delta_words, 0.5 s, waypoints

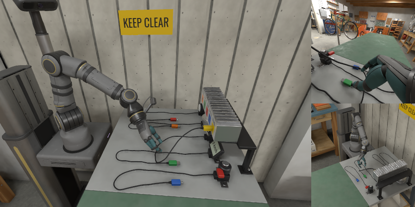R 6 444 455, 61 79 -4, -5 -1 -100, 21, tips 13 16 105, 13 63 105, 6 37 62. Base. Camera 536, -1 50 87, 100 2 0

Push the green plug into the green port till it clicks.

R right 18 down 47 tipaway 0t500500500i500500500m500500499
